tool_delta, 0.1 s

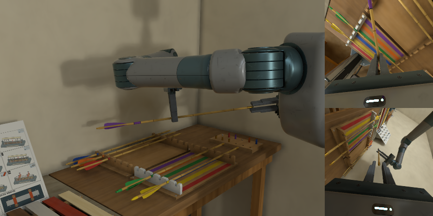R 398 330 1419, -98 10 -15, -4 -93 -37, 24. L 53 371 1367, 12 98 -14, -13 16 98, 7. Base. Camera 581, 0 23 97, 100 0 0

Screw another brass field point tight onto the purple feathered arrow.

R500501514501501500476 L500500500500500500493 B500500500
